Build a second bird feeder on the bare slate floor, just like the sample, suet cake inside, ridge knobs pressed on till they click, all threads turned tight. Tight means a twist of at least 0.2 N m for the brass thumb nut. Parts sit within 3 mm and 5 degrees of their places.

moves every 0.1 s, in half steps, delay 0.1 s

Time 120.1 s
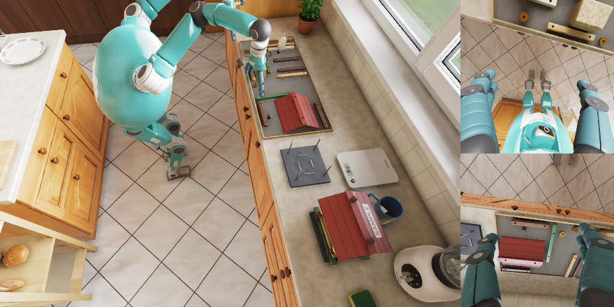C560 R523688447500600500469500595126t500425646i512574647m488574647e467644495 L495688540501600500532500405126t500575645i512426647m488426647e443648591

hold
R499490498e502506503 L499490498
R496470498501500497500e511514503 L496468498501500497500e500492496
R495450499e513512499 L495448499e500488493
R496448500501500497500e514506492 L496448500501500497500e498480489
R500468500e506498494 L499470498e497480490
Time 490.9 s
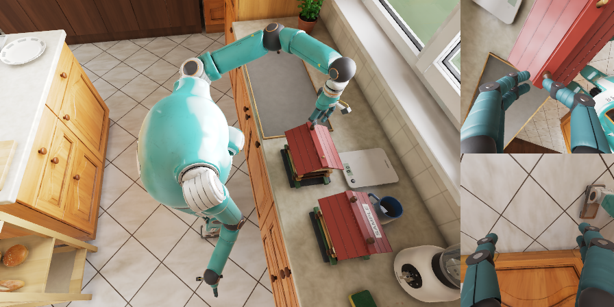C560 R476862268501600500487500599126t500425646i512574647m488574647e499753319 L579683393501600499421500439019t500517644i512481647m488481647e537640453

L504506502t500505503
L503496501t500506503
L500494500
Lt500504502
Lt500502501
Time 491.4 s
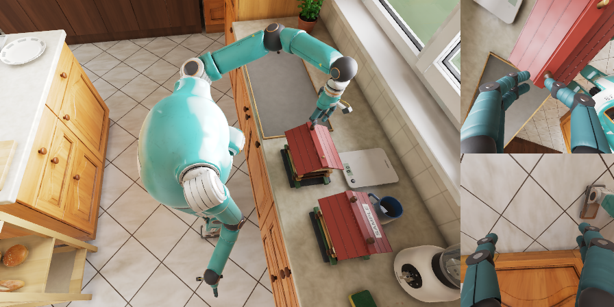C560 R476862268500600500487500599126t500425646i512574647m488574647e499753319 L579682393500600500421500439023t500521646i512481647m488480647e537640453

Lt500499499
L501498502t500497499
L501490509t500497499
L495480519
L488480539e483484535
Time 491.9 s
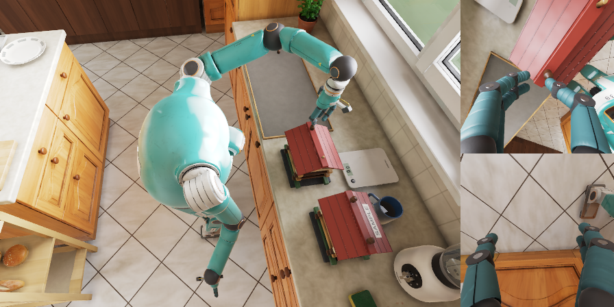C560 R476862268501600500487500599126t500425646i512574647m488574647e499753319 L579681394501600500421501439023t500521646i512481647m488480647e537639453

L483486558502500499500
L479492575502500496500
L477494580502500496500
L480496572503500498500
L484498556
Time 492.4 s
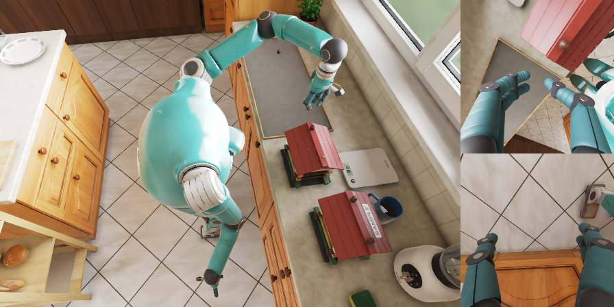C560 R476862268501600500487500599126t500425646i512574647m488574647e499753319 L575677410503600502421503439022t500520646i512481647m488480647e531637468

L490500531
L497500511
hold
hold
B501501499
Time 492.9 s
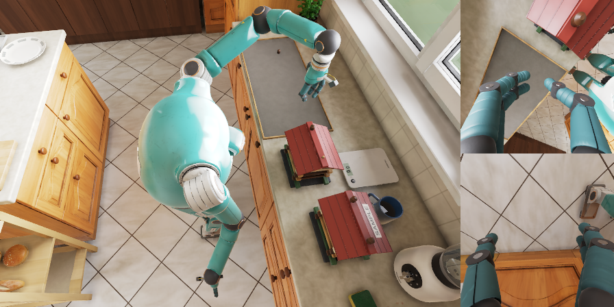C560 R476862268501600500487500599126t500425646i512574647m488574647e499753319 L572677418503600503421504439022t500520646i512481647m488480647e527637474

B508505492
B520513480
B530519470
B534522466
B530519471
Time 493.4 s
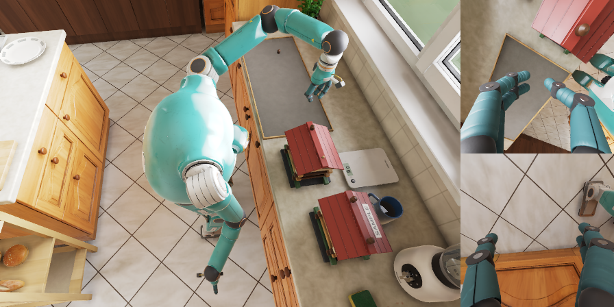C560 R477862273501600500492500600126t500425646i512574647m488574647e502753322 L581677417504600503418505444022t500520646i512481647m488480647e539637476

B518511482
hold
hold
hold
hold
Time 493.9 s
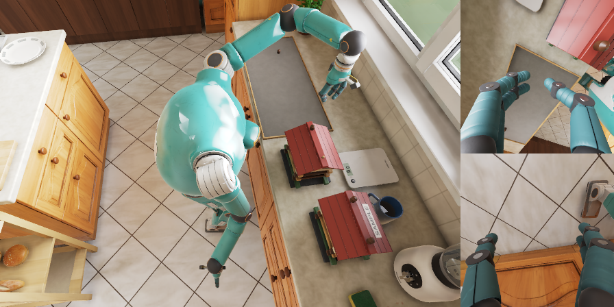C560 R479862279501600500498500600126t500425646i512574647m488574647e507753326 L591677416504600502414504448022t500520646i512481647m488480647e553637478

hold
hold
hold
hold
hold
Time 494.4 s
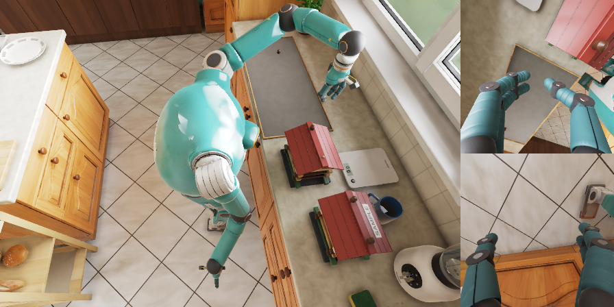C560 R478862279501600500498500600126t500425646i512574647m488574647e507753326 L591677416504600502414504448022t500520646i512481647m488480647e552637478

hold
L499494519t500501500
L499490542500498500500
L500504572500494500500
L501524592498490501500
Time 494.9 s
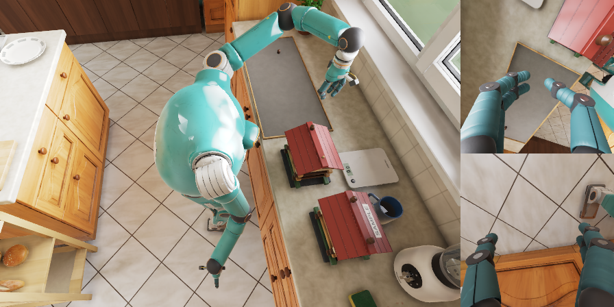C560 R478862279501600500498500600126t500425646i512574647m488574647e507753326 L591676421504600502415504448023t500521646i512481647m488480647e551637481

L501536608498488501500
L497538618501486502500
L492540618501486502500e441518574
L487540616500486500500
L480540616500486500500
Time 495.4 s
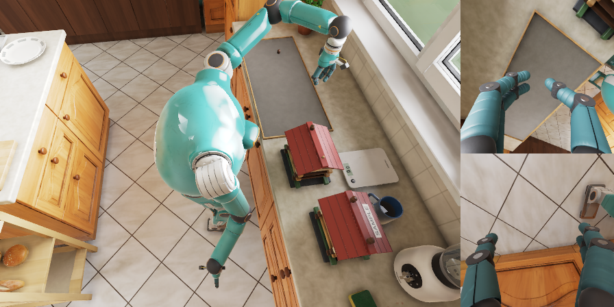C560 R478862279501600500498500600126t500425646i512574647m488574647e507753326 L591685450502600502421503438023t500521646i512481647m488480647e539643501

L475540616498486501500
L473538616498488501500
L470538615501488502500
L467540614501486502500
L467540614500486500500
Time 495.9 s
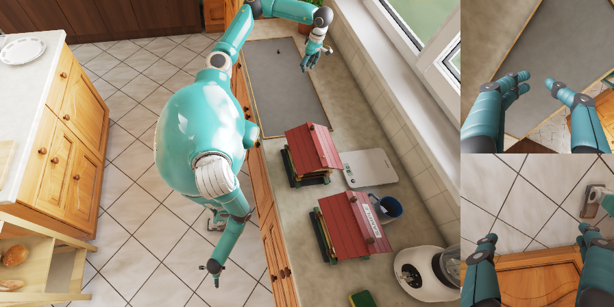C560 R478862279501600500498500600126t500425646i512574647m488574647e507753326 L585695482502600502429502429023t500521646i512481647m488480647e519648517

L465540615500486500500
L464540613500486500500
L464542613500486500500
L466542612500486500500
L467542614500486500500
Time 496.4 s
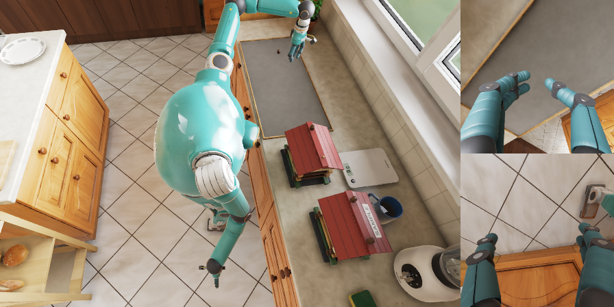C560 R478862279501600500498500600126t500425646i512574647m488574647e507753326 L576707513501600501439501420023t500521646i512481647m488480647e501650524

L470540615500486500500
L473540616500486500500
L476540614500488500500
L479538607501488502500
L483534593501490502500
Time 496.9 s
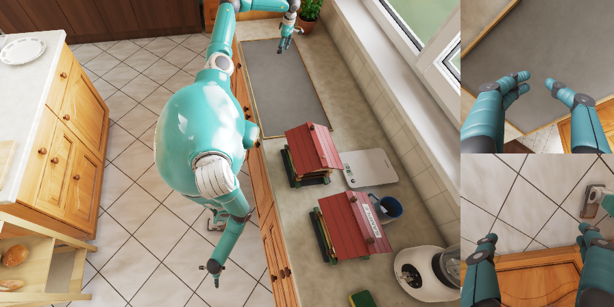C560 R478862279501600500498500600126t500425646i512574647m488574647e507753326 L568718544500600500450500413023t500521646i512481647m488480647e496651526

L487526573500492500500e522512499
L491518552502496499500e518506499
L497506527
L498502508
hold
